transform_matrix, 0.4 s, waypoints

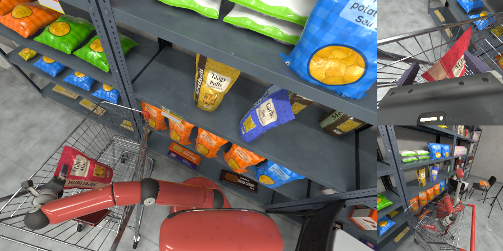R 368 657 753, 77 11 -63, 41 -83 36, 110. Camera 43 245 1594, 42 -24 -87, -33 -94 10
matrix: 0.488 0.414 0.768 0.368 0.540 -0.835 0.107 0.657 0.686 0.363 -0.631 0.753; gripper: 0.110

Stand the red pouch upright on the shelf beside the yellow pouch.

matrix: 0.492 0.400 0.773 0.391 0.531 -0.842 0.098 0.632 0.690 0.362 -0.626 0.705
